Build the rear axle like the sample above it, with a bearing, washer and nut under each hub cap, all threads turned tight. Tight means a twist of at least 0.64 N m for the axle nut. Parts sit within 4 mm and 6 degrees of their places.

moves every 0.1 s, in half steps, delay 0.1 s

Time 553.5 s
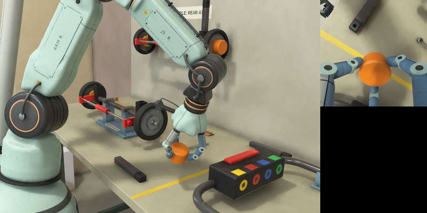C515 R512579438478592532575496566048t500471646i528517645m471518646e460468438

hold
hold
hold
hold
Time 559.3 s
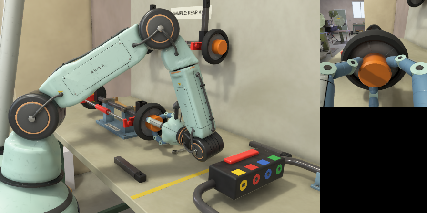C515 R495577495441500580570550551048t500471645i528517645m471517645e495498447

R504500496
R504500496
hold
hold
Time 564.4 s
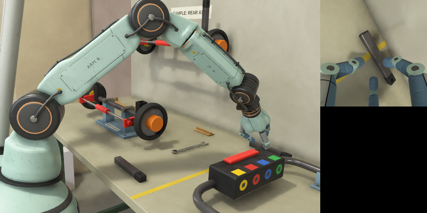C515 R589589490544579542587475457040t500472647i524514646m476514646e489492452

hold
hold
hold
R516502515
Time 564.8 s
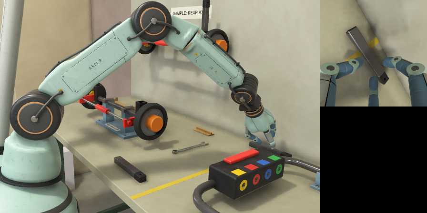C515 R593590491549579537584470454040t500472647i524514646m476514646e490494454

R532502527
R535506527
R528512520
R515518511
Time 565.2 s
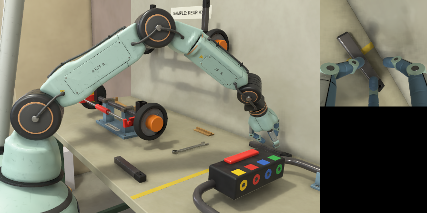C515 R598590495549579537584470454040t500472647i524514646m476514646e493498455

R504520504
R500514500
hold
Rt500497501
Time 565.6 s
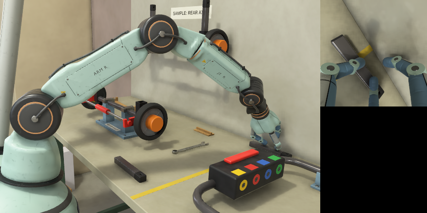C515 R600593496549579537584470454038t500474646i524514646m476514646e495502456

hold
hold
R494510495t500496501m499499500
R487508488
R479506481
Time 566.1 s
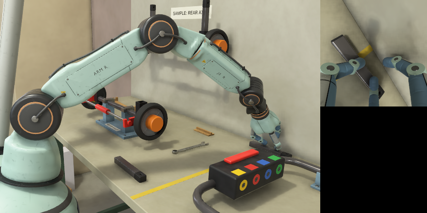C515 R599593496549579537583470454038t500475646i524514646m477514646e495500456

R475506480t500494502m498499501
R472506480
R474506481t500494502m498499501
R475506480t500493502
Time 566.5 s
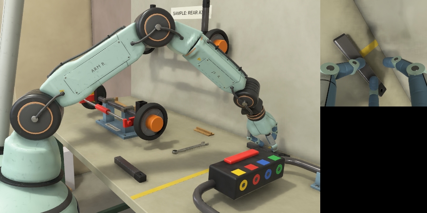C515 R595593492549578537583470454038t500474646i524514646m477514646e492497454

R475506480t500493502m497500500
R475504480
R476498481t500493502
R474490481m499500500
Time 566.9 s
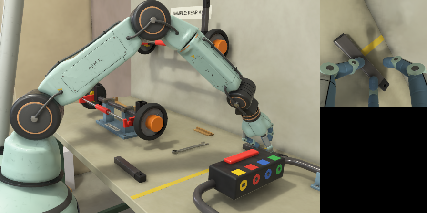C515 R590592488550578537583469454039t500473646i524514646m475514647e490493453

R472484480t500497501m501500500
R468486476t500503499
R466496475t500505499
R478500483m501500500
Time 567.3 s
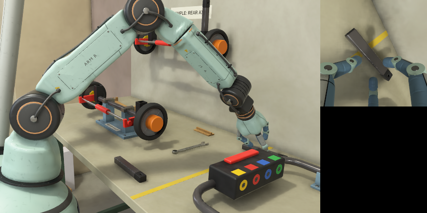C515 R584590484549579537583469454043t500467648i524514646m475514647e485487451

hold
hold
hold
R500500503502508507500t500495500i505503500m495503500
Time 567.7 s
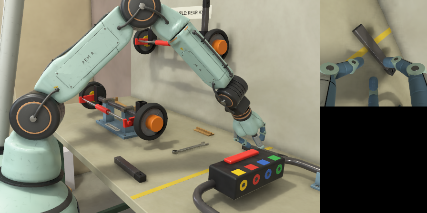C515 R581590482549579537583469454040t500471647i524514646m476514647e484485450

R503500506506518514500t500491500i508505500m492505500
R505498507509528519500t500492500
R505498507510534525500
R506496508510540528500i502501500
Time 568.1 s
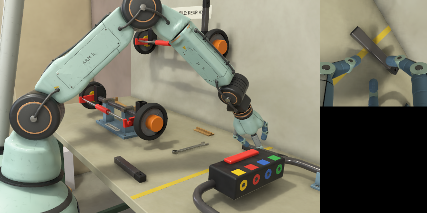C515 R581590483546582535580479443055t500464647i530518647m469517647e484486451

R506498508511542526500
R505498510511542526500
R505498510510542528500
R506498508508544526500
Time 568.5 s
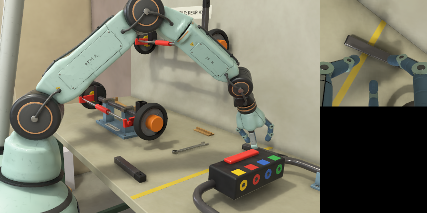C515 R582590484538588528561499421058t500463647i532519647m468519647e486489453

R506498508505544524500
R505496510505544524500
R505498510504546522500
R505498510502548521500
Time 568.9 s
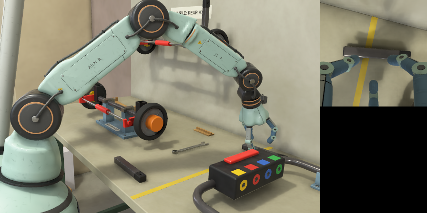C515 R583589486527594521526514404058t500463647i532519647m468519647e490494456

R505498510504546520500
R506498508501546520500
R506500508501546520500
R505498510499548518500
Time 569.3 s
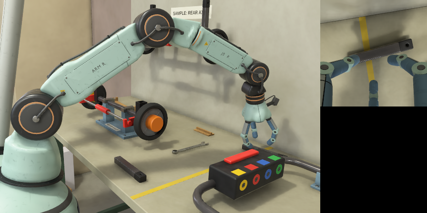C515 R584589488520597514494516401058t500463647i532519647m468519647e493499457

R505498510498548517500
R505498510497544516500
R506500508495542514500
R505500507496534510500
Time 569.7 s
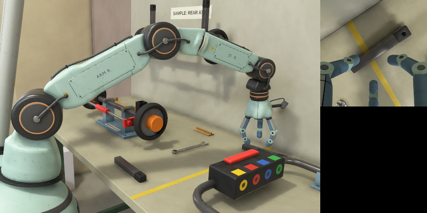C515 R585588490510599508458511410058t500463647i532519647m468519647e497507460

R502500504499522507500
R501498501499510504500
hold
R500500500
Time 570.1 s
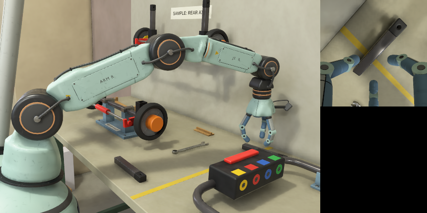C515 R585588491505600504442506419058t500463647i532519647m468519647e501514461

hold
hold
B500495500
B500487500
